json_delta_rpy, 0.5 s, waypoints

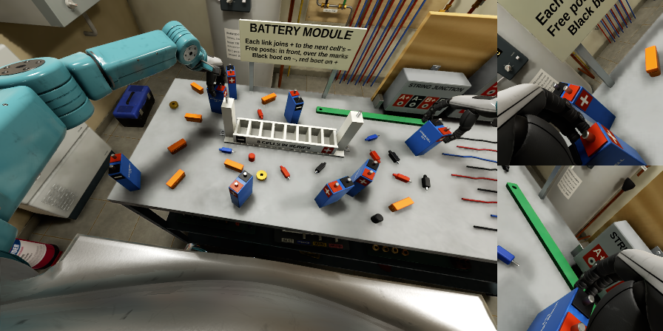R 583 -498 102, 0 0 -100, 95 32 0, 70, tips 15 5 124, 24 89 125, 6 90 125. L 669 196 102, 0 0 -100, -98 19 0, 38, tips 15 -21 124, 24 -74 125, 6 -73 125. Base. Camera 118 9 539, 51 7 -86, 14 -99 0

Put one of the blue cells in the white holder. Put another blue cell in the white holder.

{"right": {"position": {"x": 0.0, "y": 0.0, "z": -14.0}, "rotation": {"roll": -0.2, "pitch": -0.1, "yaw": -0.3}, "grip": 0.59, "thumb": {"thumb_x": -0.1, "thumb_y": 1.5, "thumb_z": 0.0}, "index": {"index_x": 0.0, "index_y": -9.4, "index_z": 0.0}, "middle": {"middle_x": 0.0, "middle_y": -9.3, "middle_z": 0.0}}, "left": {"position": {"x": 0.0, "y": 0.0, "z": -14.0}, "rotation": {"roll": -0.2, "pitch": -0.1, "yaw": -0.3}, "grip": 0.26, "thumb": {"thumb_x": -0.9, "thumb_y": -5.5, "thumb_z": 0.1}, "index": {"index_x": 0.0, "index_y": 7.4, "index_z": 0.0}, "middle": {"middle_x": 0.0, "middle_y": 9.3, "middle_z": 0.0}}}
